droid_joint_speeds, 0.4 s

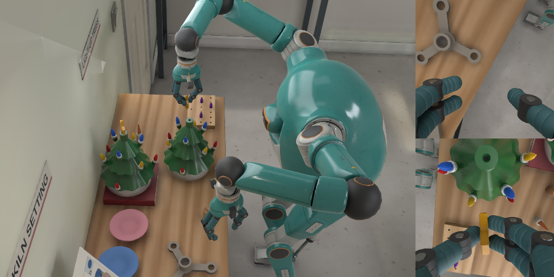R joints 128 47 -81 94 114 -92 61, 453 -32 248, 0 -1 -100, 97 25 -1, 4, tips 0 -11 145, 12 10 147, -12 10 147. L joints 80 124 -58 120 -66 85 -135, 328 452 200, 0 0 -100, -91 -42 0, 48, tips 0 33 146, 12 -32 147, -12 -32 147. Torso joints 436. Base. Camera 402 1207 1282, -2 -71 -70, -100 -2 4

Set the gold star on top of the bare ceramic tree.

[0.20, -0.47, 0.12, -0.62, 0.08, -0.23, -0.18, 1.00, 0.000, 0.000, 0.000, 0.000, 0.000, 0.000, 0.000, 0.000, 0.000, 0.00, 0.00, 0.00, 0.00, 0.00, 0.00, 0.00, 0.62, 0.000, 0.000, 0.000, 0.000, 0.000, 0.000, 0.000, 0.000, 0.000, 0.000, 0.000, 0.000, 0.000]
